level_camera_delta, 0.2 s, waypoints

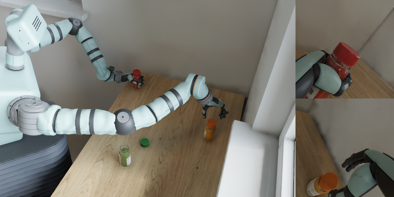R 263 857 838, -1 100 0, 100 1 7, 53, tips 12 7 104, 18 72 105, 4 72 105. L -30 948 1152, 66 12 -74, -74 0 -67, 0, tips 13 -36 100, 17 -44 101, 4 -34 99. Camera 997, 0 67 74, 100 0 0

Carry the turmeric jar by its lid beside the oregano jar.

R504517503500500500490t500506500i500495500m500495500 L500501500500500500500t500501500i500499500m500499500
